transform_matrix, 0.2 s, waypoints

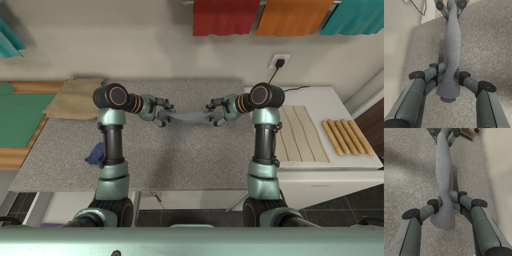R 535 -69 312, 34 58 -74, 91 0 42, 8, tips 0 -15 146, 12 9 148, -12 13 147. L 535 85 313, 35 -58 -74, -91 0 -42, 9, tips 0 17 145, 12 -8 148, -12 -9 147. Base. Head 0 56. Camera 125 0 829, 56 0 -83, 0 -100 0
right matrix: -0.244 0.909 0.338 0.535 0.815 0.003 0.579 -0.069 0.526 0.416 -0.742 0.312; gripper: 0.008; thumb: 0.000 -0.015 0.146; index: 0.012 0.009 0.148; middle: -0.012 0.013 0.147
left matrix: -0.243 -0.906 0.346 0.535 -0.815 -0.002 -0.579 0.085 0.525 -0.423 -0.738 0.313; gripper: 0.009; thumb: 0.000 0.017 0.145; index: 0.012 -0.008 0.148; middle: -0.012 -0.009 0.147
base: 0.000 0.000 0.000
head: 0.000 0.980

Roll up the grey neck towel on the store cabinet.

right matrix: -0.273 0.891 0.364 0.528 0.804 0.004 0.595 -0.069 0.529 0.455 -0.717 0.328; gripper: 0.000; thumb: 0.000 -0.003 0.141; index: 0.012 -0.004 0.143; middle: -0.012 0.003 0.143
left matrix: -0.268 -0.891 0.365 0.527 -0.804 -0.002 -0.595 0.085 0.531 -0.453 -0.716 0.328; gripper: 0.000; thumb: 0.000 0.007 0.141; index: 0.012 0.004 0.143; middle: -0.012 0.000 0.143
